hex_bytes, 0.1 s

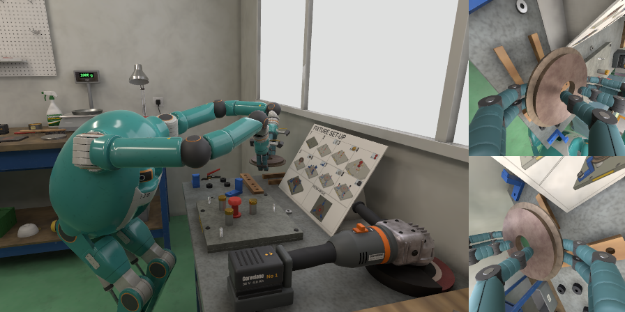R 124 343 1167, 18 82 54, -23 57 -79, 41, tips 0 -30 145, 12 28 146, -12 28 146. L 154 343 1274, -13 80 -58, -17 -60 -78, 41, tips 0 30 146, 12 -28 146, -12 -28 146. Base. Camera 455, 0 26 97, 100 1 0

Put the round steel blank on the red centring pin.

7B68A67627FA7E47C5CBC80080080080080080080080D80C7808C28618048257C2CBC800800800800800800800800800800800800
